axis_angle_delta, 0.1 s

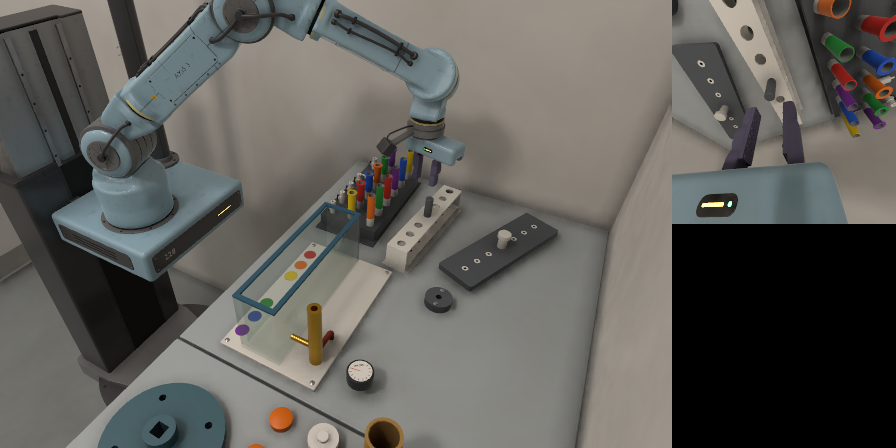R 624 232 975, 0 0 -100, -97 26 0, 28. Camera 857 -538 1464, -38 69 -62, 88 48 0

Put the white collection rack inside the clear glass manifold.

position: 1.3 0.7 -2.6; rotation: 0.03 -0.06 1.00 7.5
